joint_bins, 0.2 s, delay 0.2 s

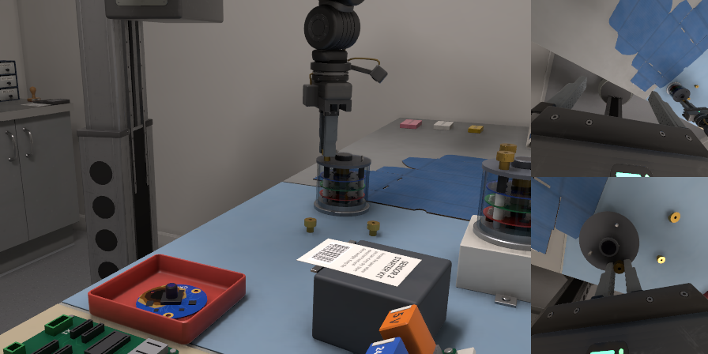R joints 87 49 -114 106 -65 -9 -54, 461 -355 938, 0 0 -100, 33 -94 0, 18. L joints 121 -4 -126 56 -77 46 145, 626 91 1248, 0 0 -100, 0 -100 0, 110. Torso joints 865. Base. Camera 515 -1281 1130, -17 95 -26, 98 18 1

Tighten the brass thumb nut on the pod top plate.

122 130 138 128 123 125 217 30 128 128 128 128 128 128 128 255 128 128 128 128
